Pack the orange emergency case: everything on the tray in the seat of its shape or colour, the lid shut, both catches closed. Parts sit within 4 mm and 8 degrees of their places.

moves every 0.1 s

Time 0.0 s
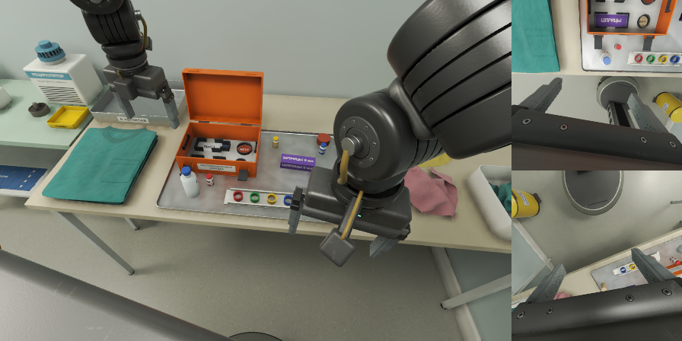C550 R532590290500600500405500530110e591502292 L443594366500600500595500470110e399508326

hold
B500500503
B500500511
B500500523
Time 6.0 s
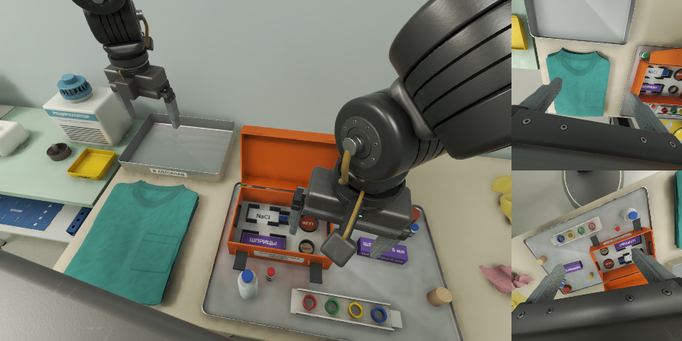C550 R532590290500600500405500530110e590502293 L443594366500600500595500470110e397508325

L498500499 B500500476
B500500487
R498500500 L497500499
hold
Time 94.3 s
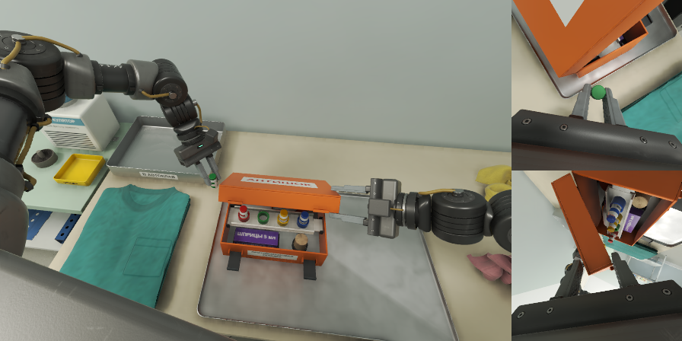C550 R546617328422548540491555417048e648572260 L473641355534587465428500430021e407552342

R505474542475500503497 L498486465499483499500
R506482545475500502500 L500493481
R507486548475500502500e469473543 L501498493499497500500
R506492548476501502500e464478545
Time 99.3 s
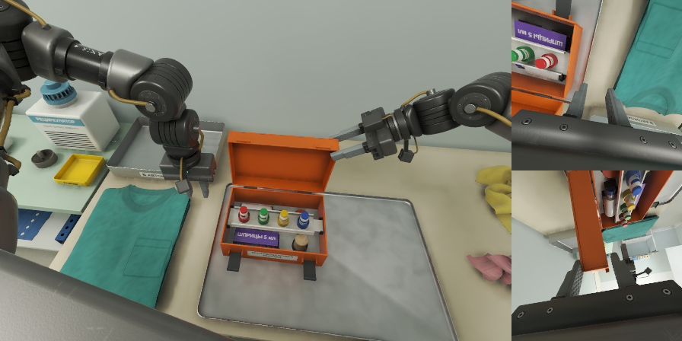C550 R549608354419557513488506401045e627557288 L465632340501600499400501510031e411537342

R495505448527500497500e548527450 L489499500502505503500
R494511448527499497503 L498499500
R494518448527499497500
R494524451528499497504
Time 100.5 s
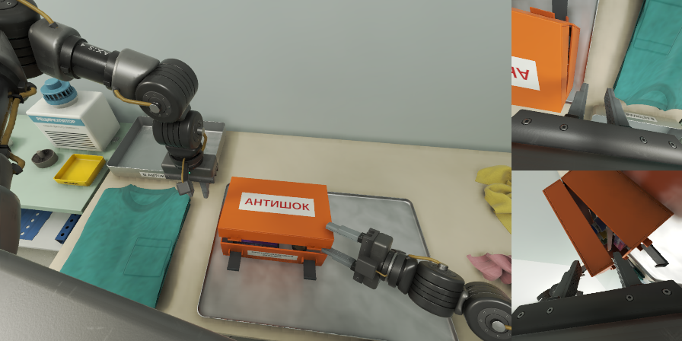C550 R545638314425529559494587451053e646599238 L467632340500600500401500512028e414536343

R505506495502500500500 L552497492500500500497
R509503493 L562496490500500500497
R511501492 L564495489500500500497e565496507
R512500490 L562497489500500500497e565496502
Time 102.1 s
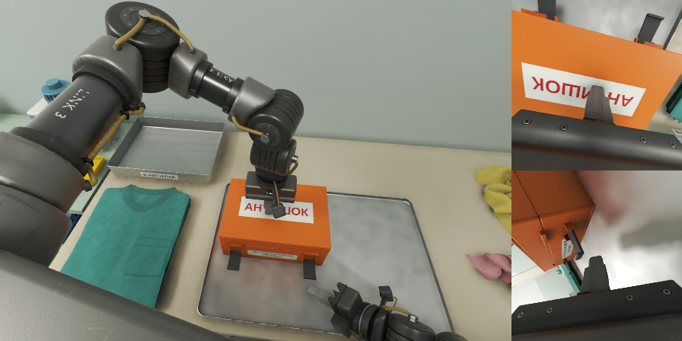C550 R536663293439557555543582462000e639610234 L512641333500600500401500512000e460544348

L498513501
R500500504
hold
hold
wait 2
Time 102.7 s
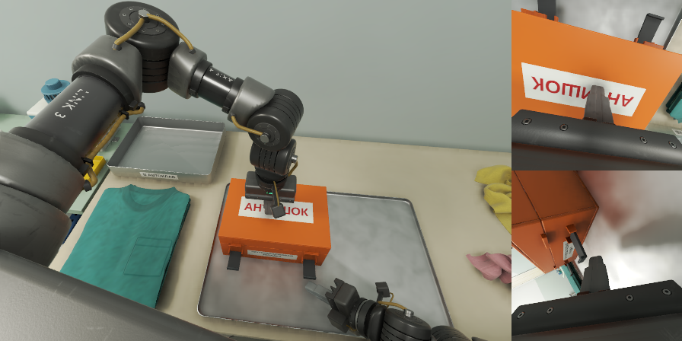C550 R536663294439557555543582462000e638611236 L512641333500600501401500512000e460544348

hold
R500501503
hold
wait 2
R500495504
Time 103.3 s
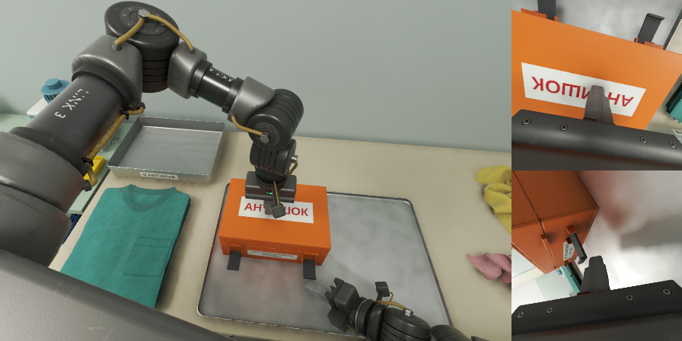C550 R535663294439557555543582462000e638611236 L512641333500600501401500512000e460544348

R500489506
R500482508
R500479511
R501479516
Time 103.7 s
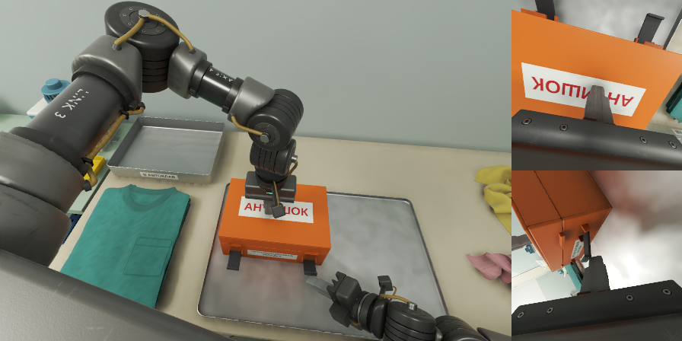C550 R535657296439557555543582462000e640608239 L512641333500600501401500512000e460544348

R502482519
R502487519
R502492518
R502496515e501489516
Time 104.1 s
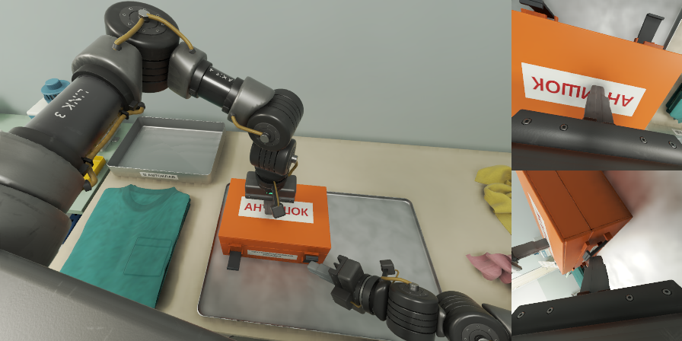C550 R536651303439557555543582462000e641603245 L512641333500600501401500512000e460544348

R502498513e501490514
R502499514500500500500e499495510
R502499516e499498507
R502500515e498499505
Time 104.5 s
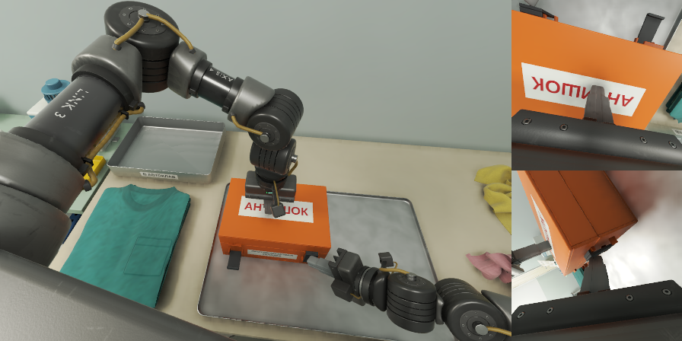C550 R536650305438558553543582462000e641601250 L512641334500600501401500512000e460544349

Re499500502
hold
hold
R503500507
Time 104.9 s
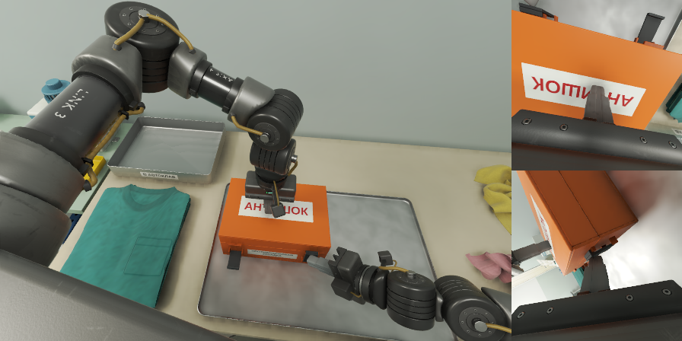C550 R536651305437558552544582462000e641600250 L512641334500600501401500511000e460544349

R501500500
R495502487
R486505474
R472509473
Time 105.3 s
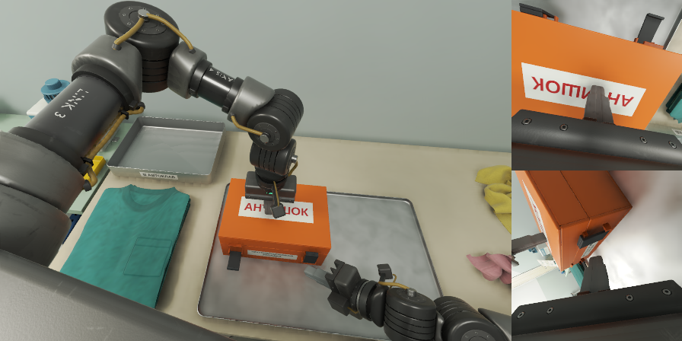C550 R532651298438557554543582462000e640605245 L512641333500600501401500512000e460544348

R460512482500500500500
R448515492 L498513501
R440518498e446545509
R436519502e440542511
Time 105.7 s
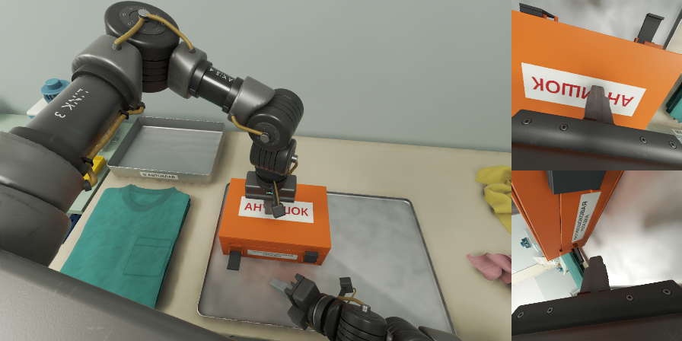C550 R511658294438557554543582462000e623622245 L512641333500600501401500512000e460544348

R439518505e440535510
R445515510e445525512
R456510515
R472502516
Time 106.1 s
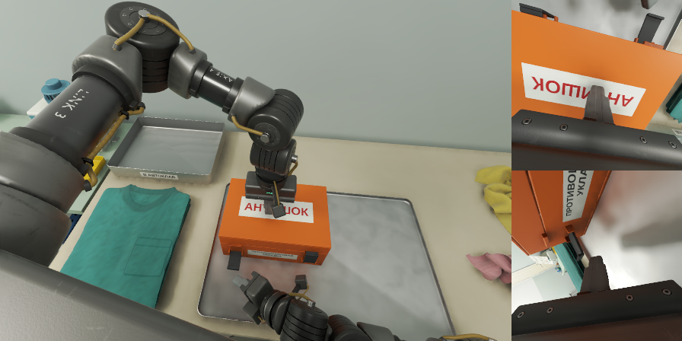C550 R490663298438557554543582462000e601633250 L512641333500600501401500512000e460544348

R488493514
R498483512
R501478511
R502478517
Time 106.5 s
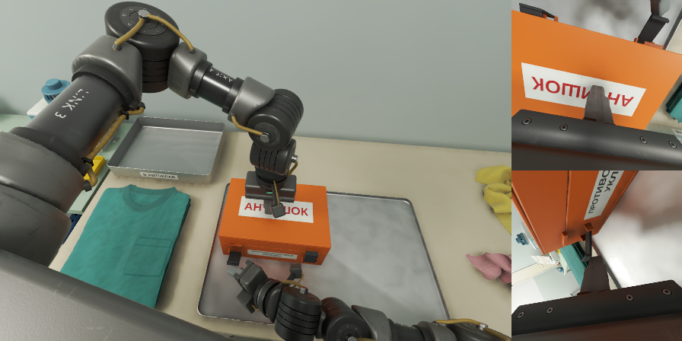C550 R488657301438557554543582462000e598631256 L512641333500600501401500512000e460544348

R503481520
R503486519
R503491517
R502496515
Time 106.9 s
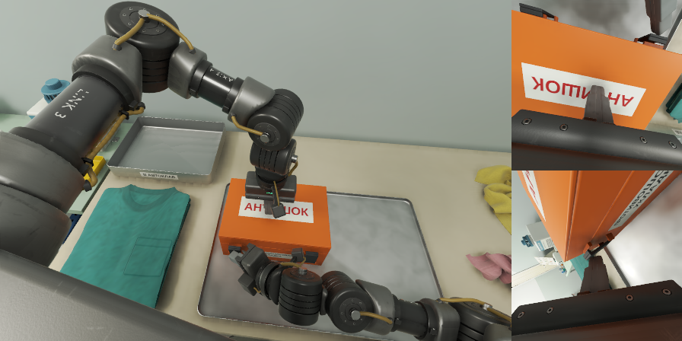C550 R489651309439557554543582462000e599627264 L512641333500600501401500512000e460544348

R502499513
R502500514
R502500516
R502500515
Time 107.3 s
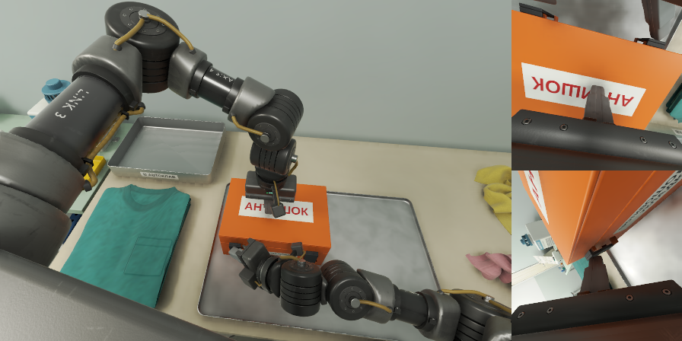C550 R489650311437558553544582462000e599625267 L512641334500600501401500512000e460544349

hold
hold
R502500504
R502499495 L498512500
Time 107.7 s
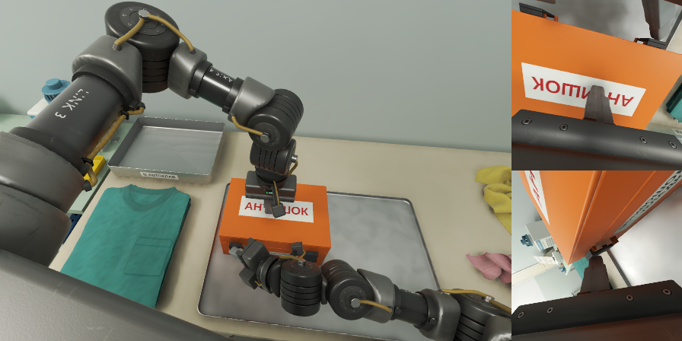C550 R489650310438558553543582462000e599625267 L512641333500600501401500512000e460544348

R506495482 L498505500
R512489471500501500540e512506483 L497496500500500500540
R517482466500500500540 L494480499500500500540
R519480465500500500540 L491464499500500500540e489470498
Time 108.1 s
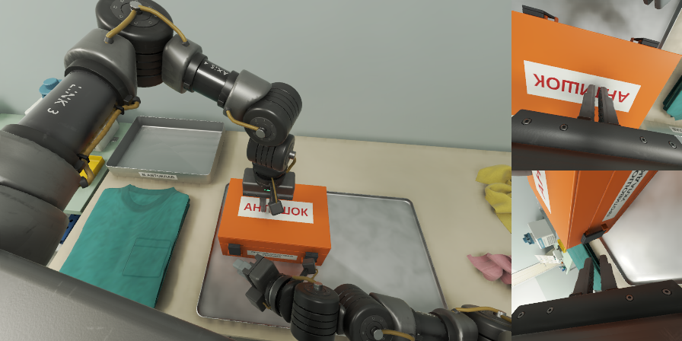C550 R494645297438558554543582462019e603627259 L510636332500600500401500511015e458542347

R517482471500500500540 L485459497500500500540
R513487479500500500534 L481463496500500500538
R507494490 L482472497
L486480499
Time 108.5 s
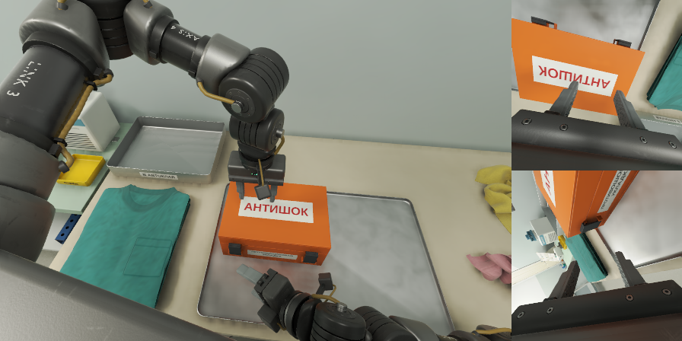C550 R499640291438558554543582462060e607628253 L504623331500600501401500512060e450530347

R500500501 L492490499
hold
R500500500
hold
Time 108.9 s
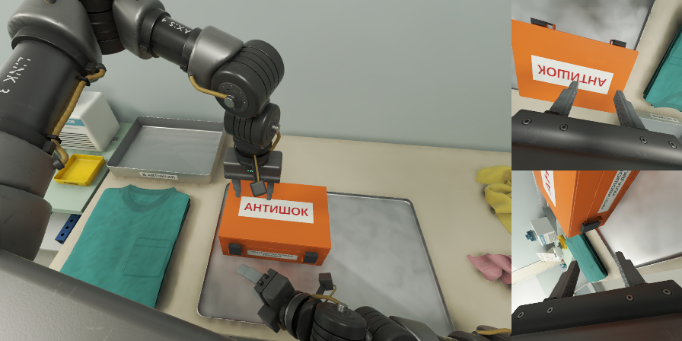C550 R499640290438558554543582462060e607628252 L502620331500600500401500511060e448528346

hold
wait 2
R499500498
hold
hold
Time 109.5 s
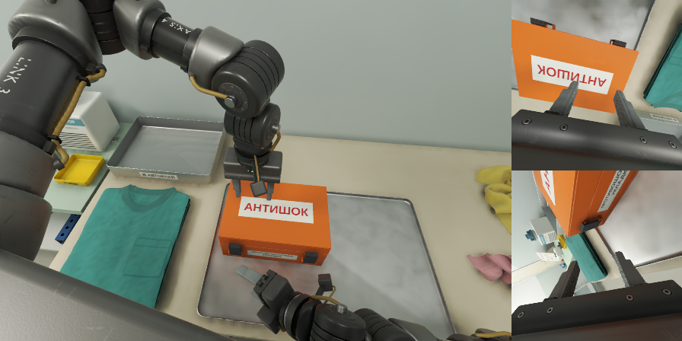C550 R499640290438558554543582462060e607629251 L502620331500600500401500512060e448528346

L500500500
R500501500
hold
hold
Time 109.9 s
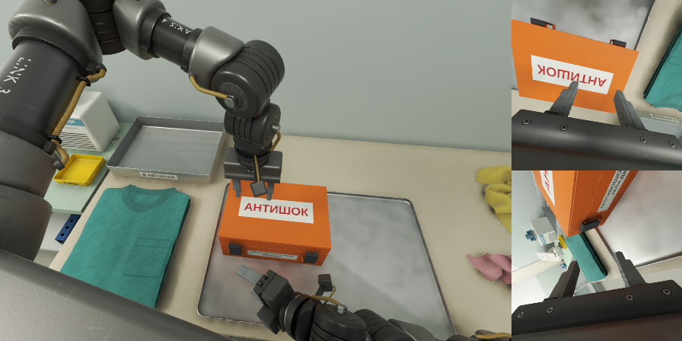C550 R499640290438558554543582462060e607630250 L502620331500600500401500512060e448528346

hold
hold
hold
hold
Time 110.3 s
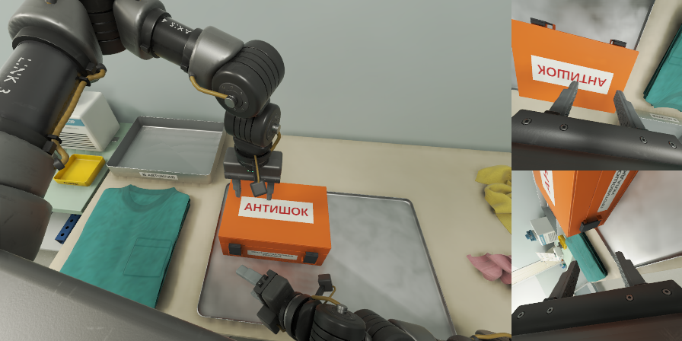C550 R499640290438558554543582462060e607630250 L502620331500600500401500512060e448528346

hold
hold
hold
hold
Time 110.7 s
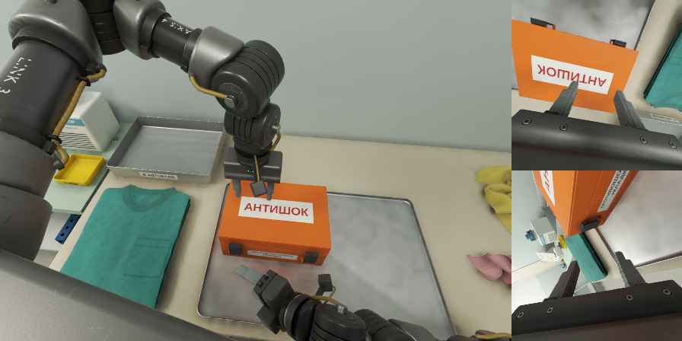C550 R499640290438558554543582462060e607630250 L502620331500600500401500512060e448528346

done
